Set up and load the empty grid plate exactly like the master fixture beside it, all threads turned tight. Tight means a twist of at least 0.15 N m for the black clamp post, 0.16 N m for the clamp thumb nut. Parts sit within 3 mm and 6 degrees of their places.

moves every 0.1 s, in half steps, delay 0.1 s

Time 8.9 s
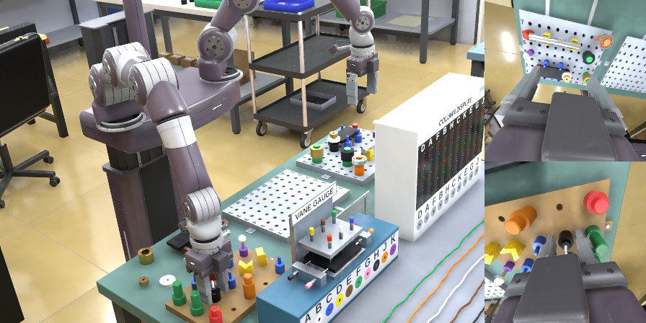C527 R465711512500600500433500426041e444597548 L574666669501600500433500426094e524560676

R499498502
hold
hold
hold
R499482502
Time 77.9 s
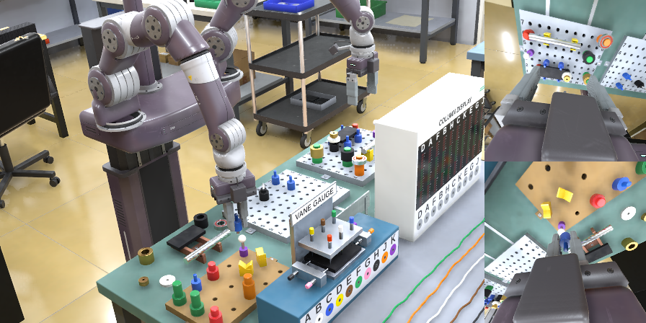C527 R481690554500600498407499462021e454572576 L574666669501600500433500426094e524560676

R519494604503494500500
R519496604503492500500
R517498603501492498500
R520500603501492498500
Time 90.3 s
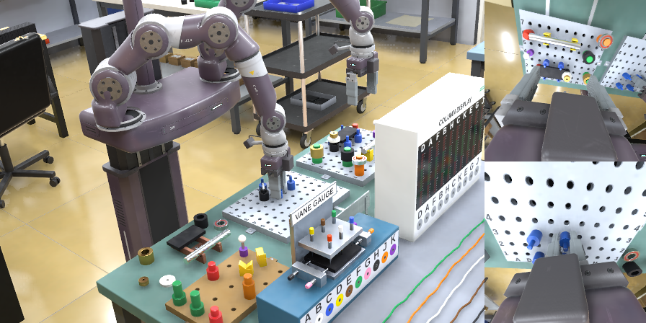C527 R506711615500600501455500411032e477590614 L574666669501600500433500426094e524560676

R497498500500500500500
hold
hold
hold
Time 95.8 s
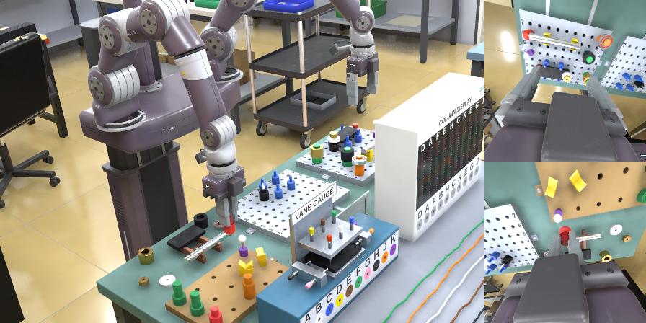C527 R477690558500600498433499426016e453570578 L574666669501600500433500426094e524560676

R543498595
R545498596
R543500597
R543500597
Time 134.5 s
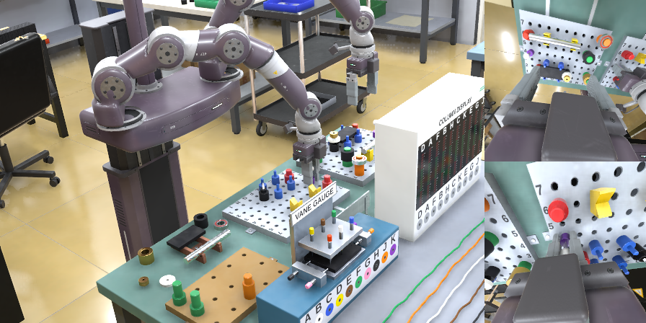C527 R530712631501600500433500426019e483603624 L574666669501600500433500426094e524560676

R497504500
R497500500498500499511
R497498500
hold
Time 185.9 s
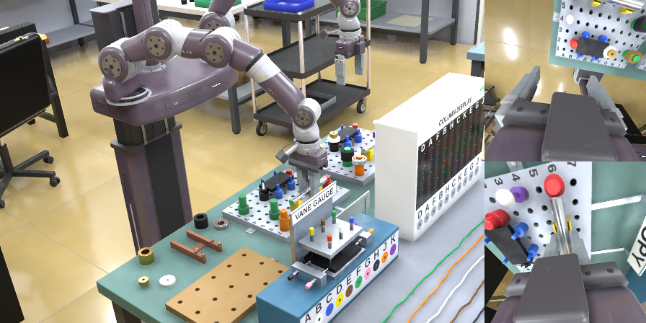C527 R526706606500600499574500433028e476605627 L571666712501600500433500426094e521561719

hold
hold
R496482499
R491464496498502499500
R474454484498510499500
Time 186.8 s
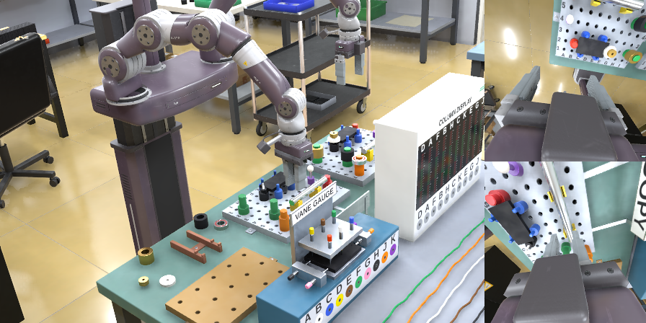C527 R511695594501600499556499417049e468590621 L571666712501600500433500426094e521561719

R417492438499540502500
R415496437499540502500
R415498437500540500500
R415500437500540500500
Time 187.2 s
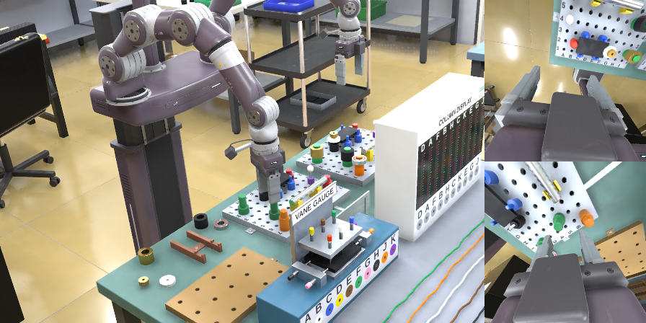C527 R495694581501600499532499405054e458585612 L571666712501600500433500426094e521561719

R416500435502540501500
R416498435500540503500
R417498438499540502500
R417500438497540500500
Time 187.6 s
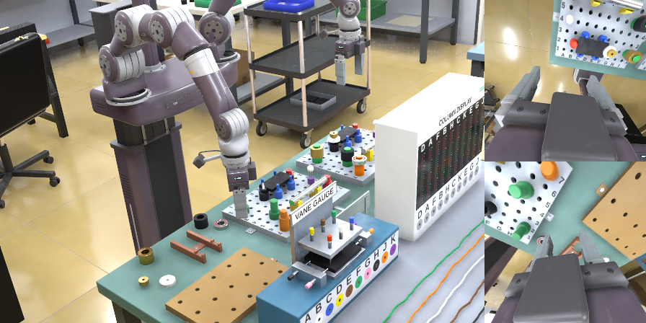C527 R477694567500600499501499400054e448584603 L571666712501600500433500426094e521561719

R417500438500538500500
R418500436500538500500
R416504435499540502500
R416510435499540502500
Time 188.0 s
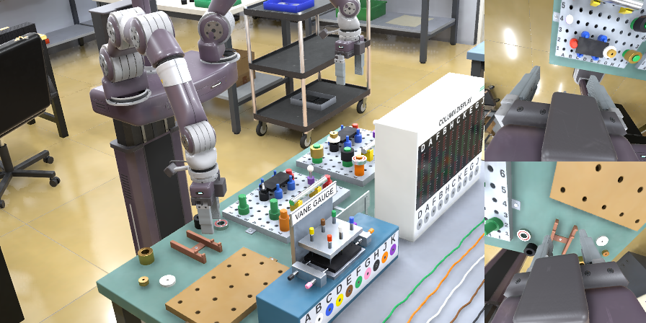C527 R459695553500600500472500404054e437585595 L571665712501600500433500426094e521561719

R418514436499540502500
R421524441497540500500
R425534444497540500500
R439546454500536500500
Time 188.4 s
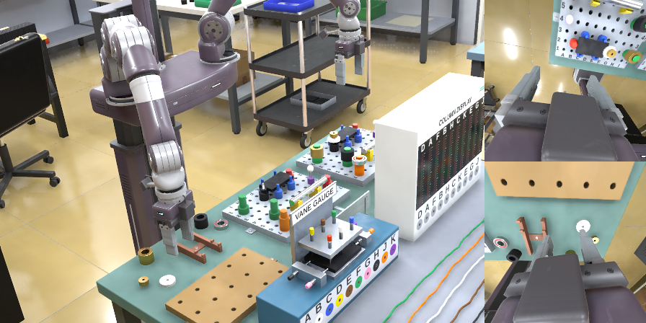C527 R441700540500600499444499417054e426593587 L571665712501600500433500426094e521561719

R456554466500530500500
R477548481497516500500
R492534494
R497516500
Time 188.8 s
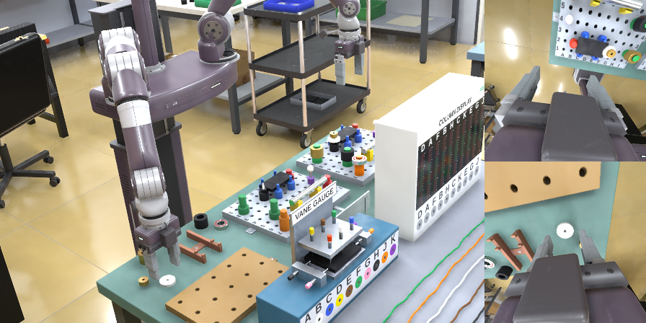C527 R435711535500600499433500426054e423603582 L571665712501600500433501426094e521561719

hold
hold
hold
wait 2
R502498501
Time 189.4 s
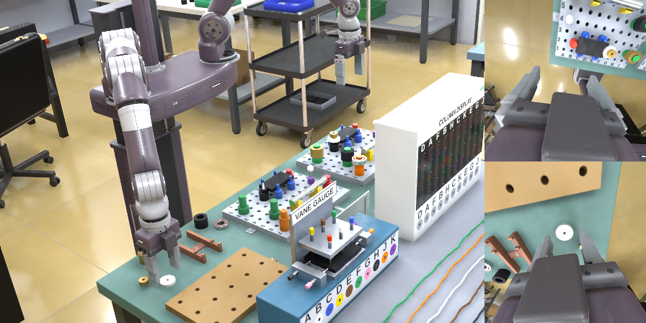C527 R435711535500600499433499426054e423603582 L571665712501600500433501426094e521561719

R503498502
hold
hold
hold
R499512502
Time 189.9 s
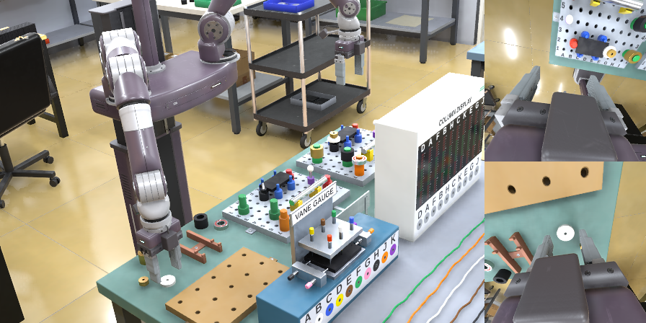C527 R436711535500600499433499426054e423603582 L571665712501600500433500426094e521561719

R497526500
R497528500
R500520500
R500510503
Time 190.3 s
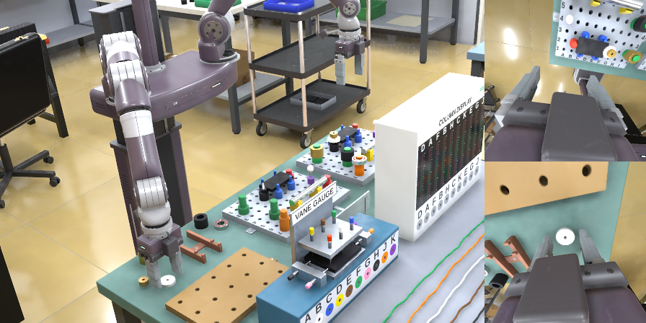C527 R435716535500600499433499426054e423609582 L571665712501600500433501426094e521561719

hold
hold
R499498502500502500480
hold
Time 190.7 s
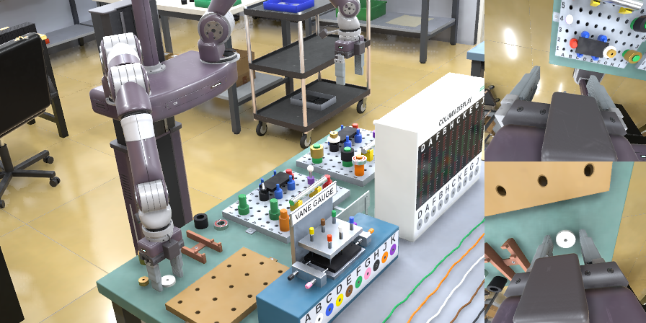C527 R436717535500600499433499426045e424609582 L571665712501600500433500426094e521561719

R499498502500500500500
hold
hold
R499498502500500500497
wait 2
R499480502
R503460507
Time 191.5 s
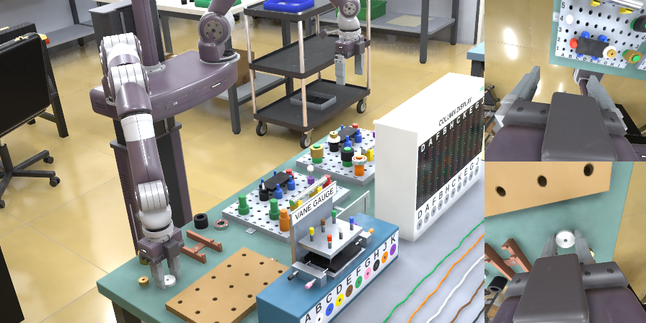C527 R436717535500600499433499426036e424607582 L571665712501600500433501426094e521561719

R514444522
R526434539
R541438559
R554452573
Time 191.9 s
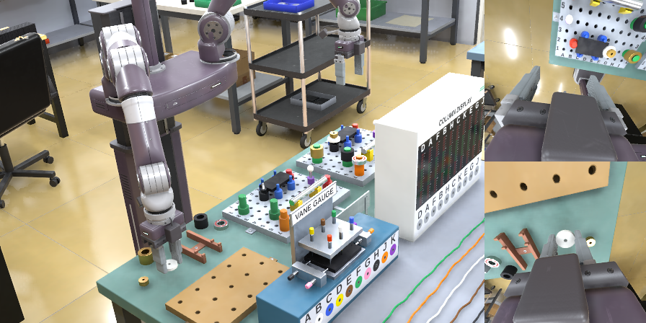C527 R440705541500600498432499426036e427593587 L571665712501600500433501426094e521561719

R559466582
R562476586
R562484586
R563488587
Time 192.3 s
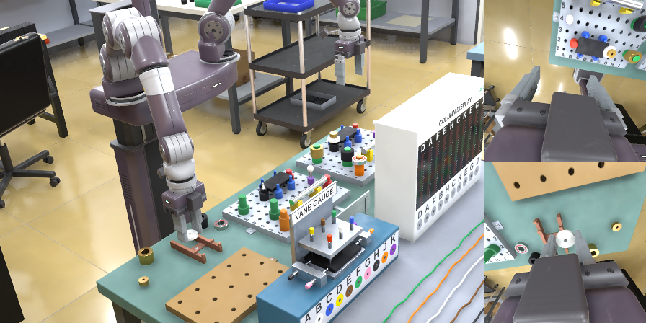C527 R454698558500600498432499426036e436583597 L571666712501600500433501426094e521561719

R562492586
R562496586
R562498586
R563500587
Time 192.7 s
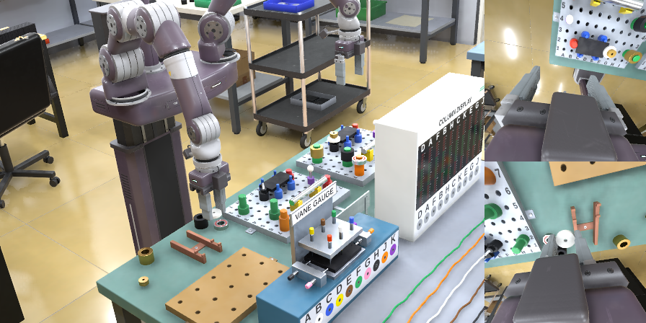C527 R468696577500600498433499426036e446579608 L571666712501600500433501426094e521561719

R564500585
R562498586
R562498586
R562500586
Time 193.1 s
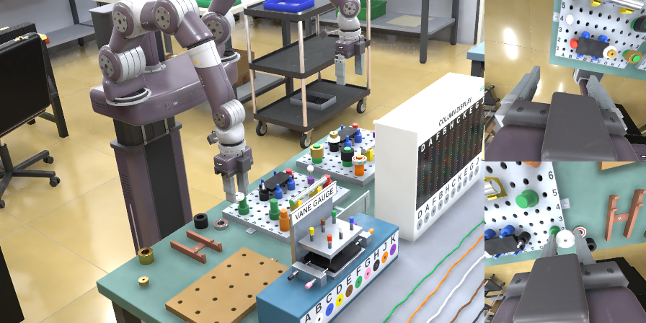C527 R482696596500600498433499426036e456578619 L571666712501600500433500426094e521561719

R556500580
R548502567
R535508547
R517512527
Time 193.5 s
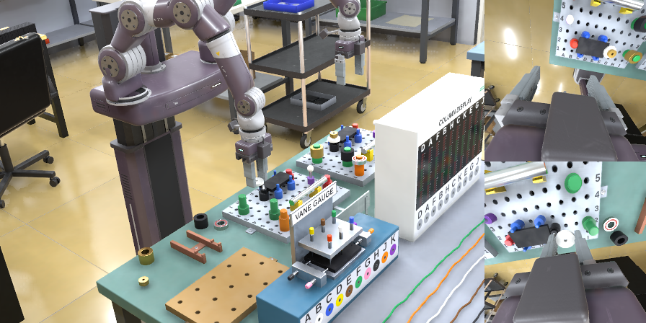C527 R494697612500600499433499426036e462580628 L571666712501600500433500426094e521561719

R506508512
hold
hold
hold
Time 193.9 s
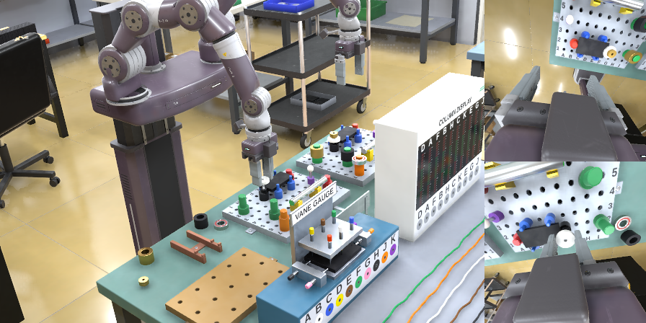C527 R496699614500600499433500426036e463581629 L571666712501600500433500426094e521561719

hold
hold
R496498499
hold
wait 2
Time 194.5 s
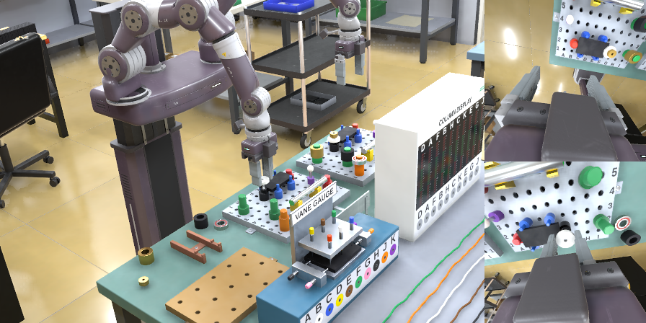C527 R496699614500600499433500426036e463581629 L571666712501600500433500426094e521561719

R497500500
R498502499
R500506500
R497506500
R497506500
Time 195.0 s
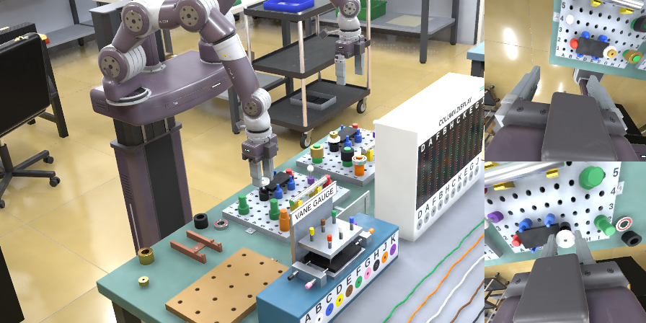C527 R496700614500600499433500426036e464582629 L571666712501600500433500426094e521561719

R497508500
R497508500
R497508500
R498508499
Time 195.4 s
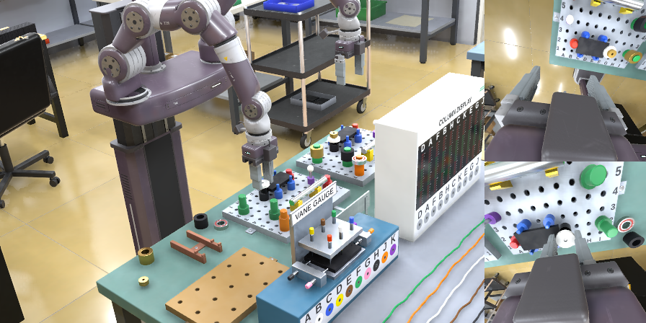C527 R496702614500600499433500426036e464584628 L571666712501600500433500426094e521561719

R498508499
R497508500
R497508500
R497506500500500500511
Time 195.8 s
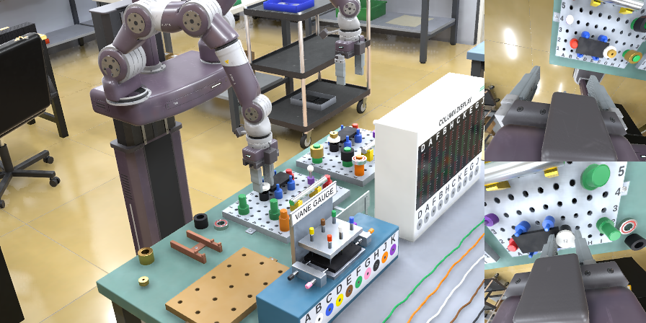C527 R496704614500600499433500426036e465585628 L571666712501600500433500426094e521561719

hold
hold
hold
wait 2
R494482498
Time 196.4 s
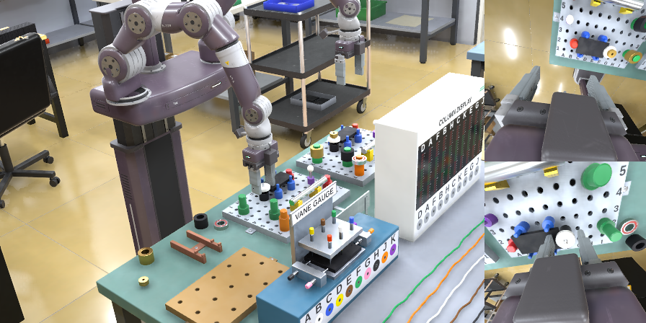C527 R496705614500600499433500426047e465586628 L571666712501600500433500426094e521561719

R490466493
R474460474
R455462453500500500492
R438474436
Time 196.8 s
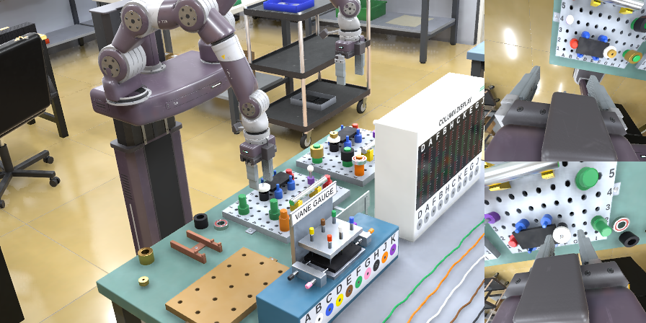C527 R492698610501600499433500426047e460579625 L571666712501600500433500426094e521561719

R428486426
R425494422
R427498423
R425498422
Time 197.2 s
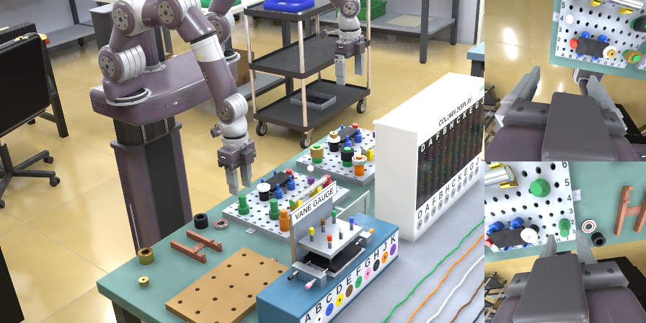C527 R477695594501600500433500426039e450576614 L571666712501600500433500426094e521561719

R427498423
R425500422
R425500422
R424500421
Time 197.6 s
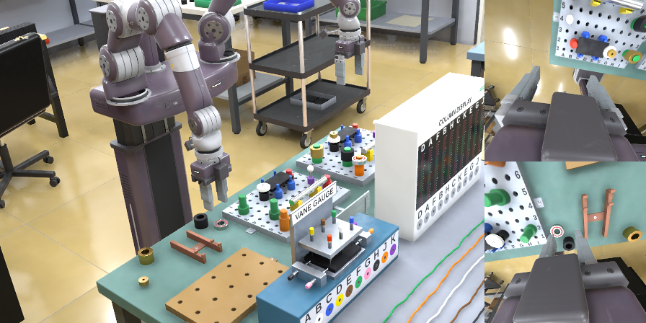C527 R461695577501600500433500426039e439577604 L571666712501600500433500426094e521561719

R425500422
R427500420
R425502422
R425506422
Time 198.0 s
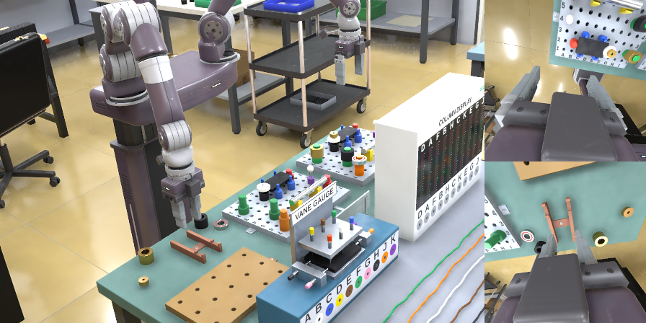C527 R445695559500600500433500426039e428581595 L571665712501600500433500426094e521561719

R425510422
R429520424
R431530428
R443544442498500499500
